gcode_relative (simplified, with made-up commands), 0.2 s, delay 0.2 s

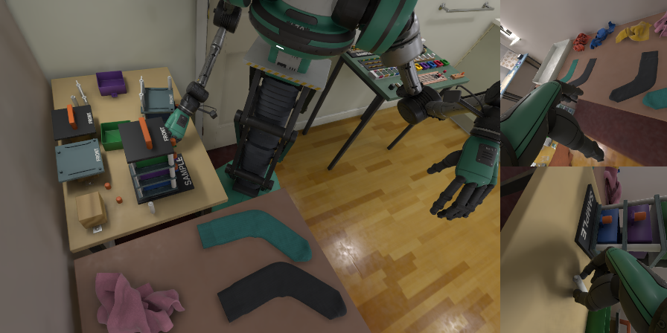R 270 -331 814, 23 -58 -78, 93 37 0, 10, tips 15 29 124, 15 65 125, 6 43 74, -10 40 66, -21 39 59. L 380 431 1175, 1 0 -100, -100 0 -1, 96, tips 15 12 123, 21 -106 124, 4 -106 126, -13 -107 122, -28 -104 102. Base. Camera 825 50 1599, -60 -5 -80, -32 93 18

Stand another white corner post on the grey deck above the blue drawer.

T1 G91 G1 X0.0 Y0.0 Z0.0 A0.0 B0.0 C0.0 S0.5
T1 M100 (thumb) 0.0 2.6 0.0
T1 M100 (index) 0.5 -3.1 0.1
